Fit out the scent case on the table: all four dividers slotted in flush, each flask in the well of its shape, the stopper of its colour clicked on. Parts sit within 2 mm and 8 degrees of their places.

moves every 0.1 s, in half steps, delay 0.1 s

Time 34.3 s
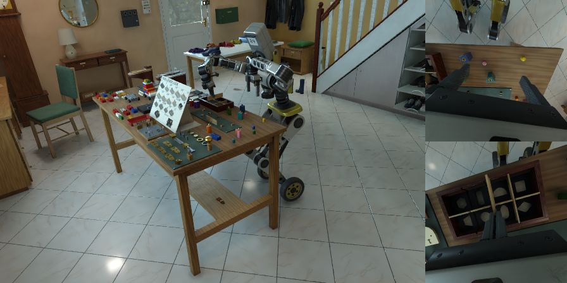C527 R481688795526596514551499414003e486634857 L548668734500600500538500407110e584622672

hold
hold
hold
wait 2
R500512500
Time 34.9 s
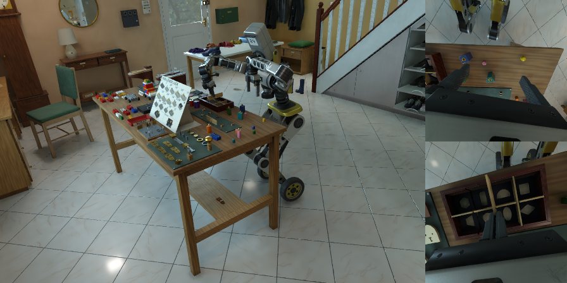C527 R482688797525595516554500416003e486634857 L548668734500600500538500407110e584622672

R500524500497500500500
R500522500
R500510500
R498504501
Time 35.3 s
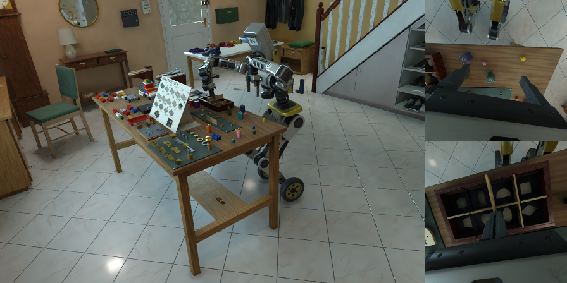C527 R482691797525596515554499416003e486636858 L548668734500600500538500407110e584622672

R497504503
R497504505
R495504507
R495504507
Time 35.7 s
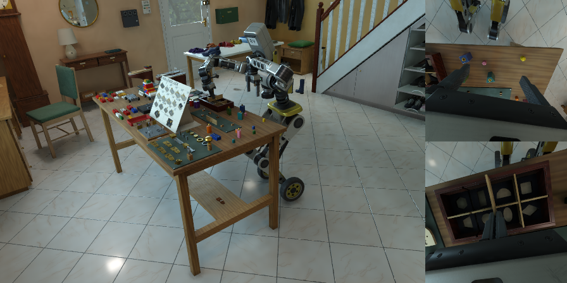C527 R481691797525596515554499416003e486636858 L548668734500600500538500407110e584622672

R495504507
R497504505
R498504504
R500504500
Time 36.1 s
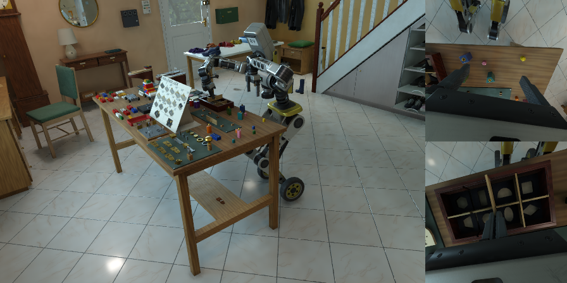C527 R481692797525596514555498416003e486636859 L548668734500600500538500407110e584622672

R502506499503500500500
hold
R500502497
hold
